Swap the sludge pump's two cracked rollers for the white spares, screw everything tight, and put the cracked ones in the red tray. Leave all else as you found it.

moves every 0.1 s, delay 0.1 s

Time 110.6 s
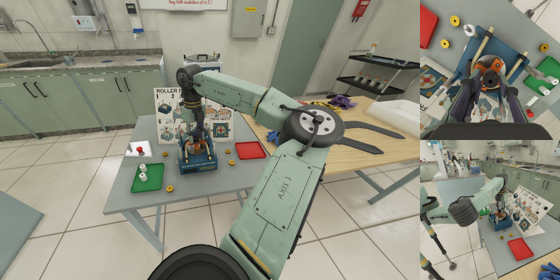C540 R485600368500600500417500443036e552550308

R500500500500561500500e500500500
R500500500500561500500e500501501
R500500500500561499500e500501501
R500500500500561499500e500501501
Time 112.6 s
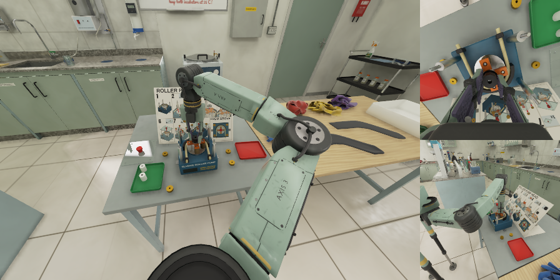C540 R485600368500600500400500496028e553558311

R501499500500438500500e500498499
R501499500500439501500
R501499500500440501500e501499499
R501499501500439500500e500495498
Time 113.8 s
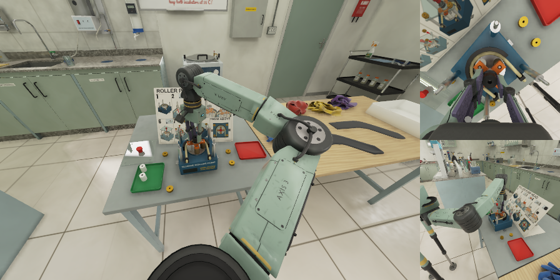C540 R485600368500600499592500460027e553559311

R500499501500462500509
R500500501500483500500
hold
R500500501501499500500
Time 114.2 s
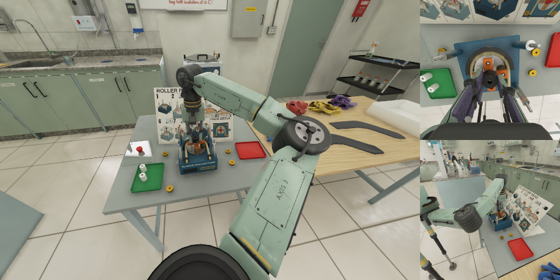C540 R486599368500600499600500506028e553559311

hold
hold
hold
hold
R500500500500525500500
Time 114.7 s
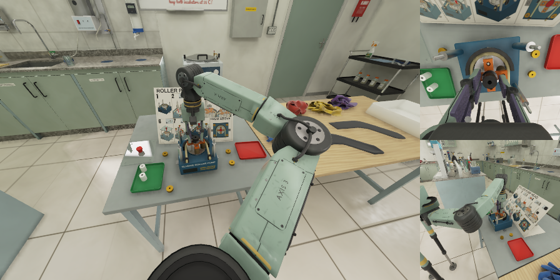C540 R486599368500600500600500506037e553559311

R500500500500550500500
R500499500500560500500e499481493
R500499500500561500500
R500500499500559500500
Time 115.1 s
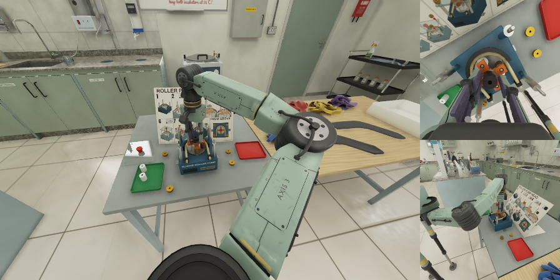C540 R486600368500600500580500440037e552552309

R500501500500560500500e499492496
R500500500500560500500e500497498
R500500500500560500500e501502500
R500499500500560500500e500500500
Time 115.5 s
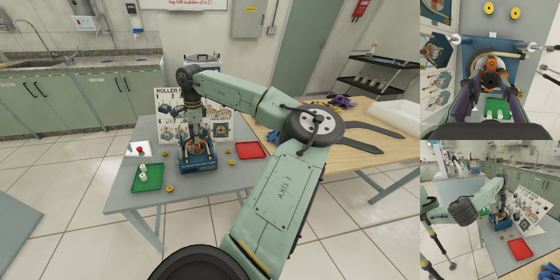C540 R485600368500600500504500400037e552550308

R500500500500561500500e501502500
R500500500500560500500e500500500
R500500500500561500500e500498499
R500500500500561500500e500500500
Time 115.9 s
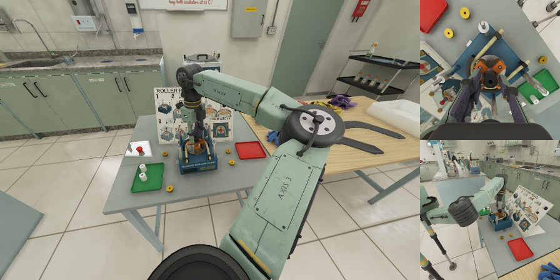C540 R485599368500600500425500434037e552550307

R500500500500562500500e500500500
R500500500500560499500e500502501
R500500500500559499500
R500500500500561500500e500500500
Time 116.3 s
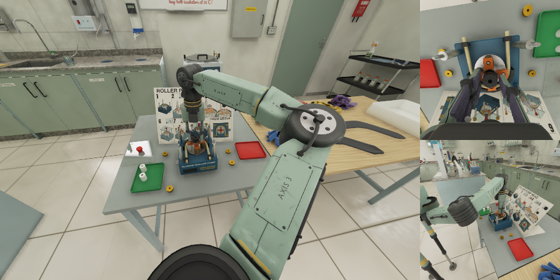C540 R485599368500600500402500519037e551549307

R500500500500560500500e501500499
R500500500500561500500e501504501
R500500500500560499500e500498499
R500500500500561500500e500500500
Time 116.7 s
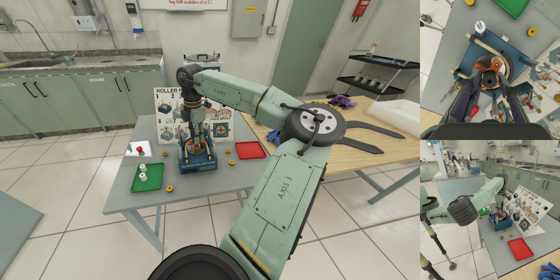C540 R485599368500600500453500588037e552549307

R500500500500556500483e500500500
R500500500500537500500
R500500500500513500500
R500500500500479500500
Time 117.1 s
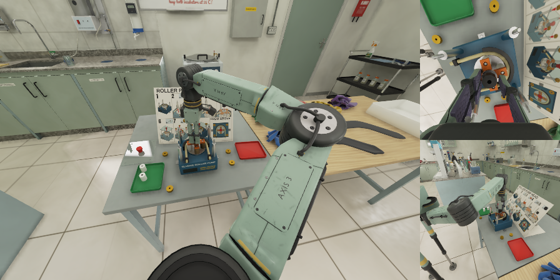C540 R485599368500600500516500599033e552549307

R500500500500453500500
R500500500500441500500
R500500500500440500500
R500500500500439500500e501519508
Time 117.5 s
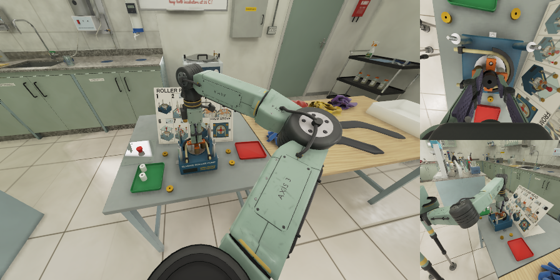C540 R485599368500600500453500588027e552555309

R501500500500439500500
R501500500500439500500e500505502
R501500500500439500500e500500500
R501500501500439500500e501500499
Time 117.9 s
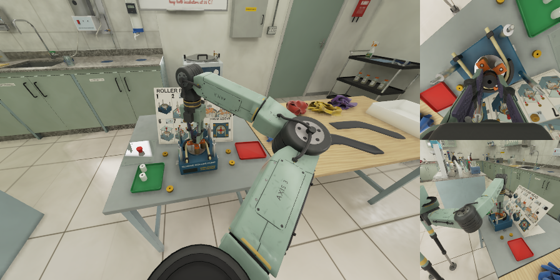C540 R485599368500600500402500519027e553559311

R501500501500439500500e500497499
R501500501500440500500
R501500501500439500500e500498499
R501500501500439500500e500498499
